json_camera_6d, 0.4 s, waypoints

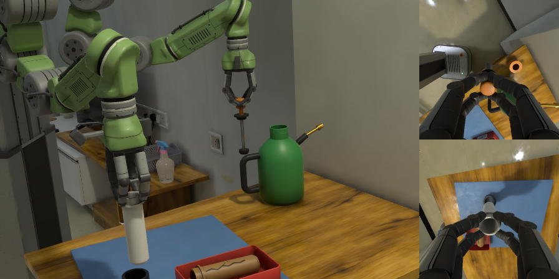R -146 100 1031, 8 96 27, -40 -22 89, 11, tips 19 -12 146, 18 15 146, -18 18 146, -18 -16 146. L 89 -107 1596, 8 96 27, 99 -5 -12, 0, tips 19 2 146, 18 -7 146, -18 -7 144, -18 3 144. Base. Camera 580, -8 -96 -27
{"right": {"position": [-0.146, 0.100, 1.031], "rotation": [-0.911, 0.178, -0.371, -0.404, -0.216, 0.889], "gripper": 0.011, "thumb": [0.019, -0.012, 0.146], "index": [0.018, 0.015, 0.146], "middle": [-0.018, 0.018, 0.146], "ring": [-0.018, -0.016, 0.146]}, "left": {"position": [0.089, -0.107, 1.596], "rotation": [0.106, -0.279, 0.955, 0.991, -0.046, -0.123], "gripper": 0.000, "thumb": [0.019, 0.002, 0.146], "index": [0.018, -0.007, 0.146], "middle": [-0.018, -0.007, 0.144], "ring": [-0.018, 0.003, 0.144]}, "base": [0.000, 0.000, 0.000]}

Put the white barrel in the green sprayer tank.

{"right": {"position": [-0.073, 0.047, 1.053], "rotation": [-0.911, 0.178, -0.371, -0.405, -0.220, 0.888], "gripper": 0.000, "thumb": [0.018, 0.005, 0.138], "index": [0.018, -0.010, 0.134], "middle": [-0.018, -0.007, 0.135], "ring": [-0.018, 0.007, 0.134]}, "left": {"position": [0.089, -0.107, 1.596], "rotation": [0.106, -0.277, 0.955, 0.990, -0.055, -0.126], "gripper": 0.000, "thumb": [0.018, -0.020, 0.131], "index": [0.018, 0.027, 0.123], "middle": [-0.018, 0.022, 0.125], "ring": [-0.018, -0.026, 0.124]}, "base": [0.000, 0.000, 0.000]}
